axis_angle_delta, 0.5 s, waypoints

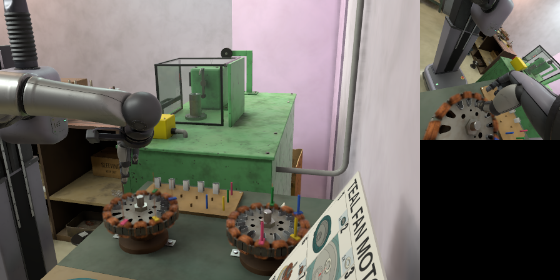R 423 -286 142, -19 2 -98, -41 91 9, 16, tips 12 19 105, 12 59 106, 6 37 62, -8 34 55. Base. Camera 712 -982 449, -13 94 -31, 99 13 -3

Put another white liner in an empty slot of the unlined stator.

position: 4.2 10.3 0.0; rotation: -0.02 -0.03 1.00 64.3; gripper: 1.5; index: 0.0 0.0 0.0; middle: 0.0 0.0 0.0; ring: 0.0 0.0 0.0
base: 0.0 0.0 0.0
